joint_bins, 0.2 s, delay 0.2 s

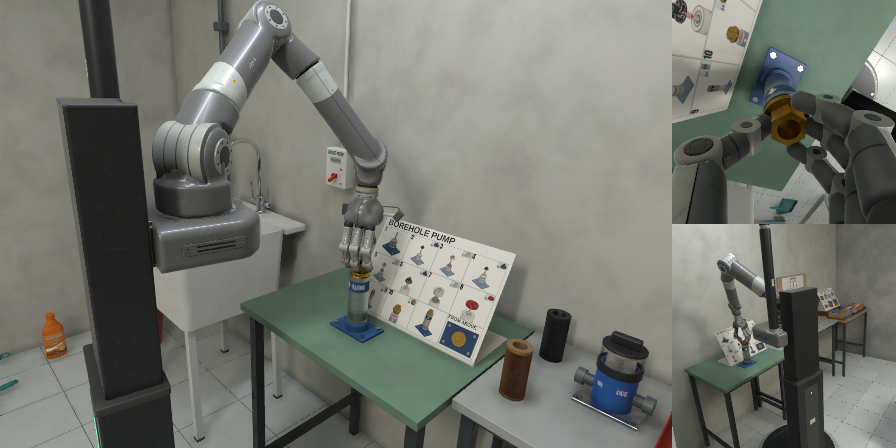R joints -44 46 -43 117 30 48 108, 505 49 204, -9 -7 -99, -84 -54 11, 31, tips 0 -24 176, 30 15 176, 0 30 179, -30 15 176. Torso joints 937. Base. Camera -174 -838 659, 53 79 -30, 84 -55 4

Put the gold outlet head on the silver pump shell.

121 138 112 131 149 144 186 26 128 128 128 128 128 128 128 128 128 128 128 128 128 128 128 128
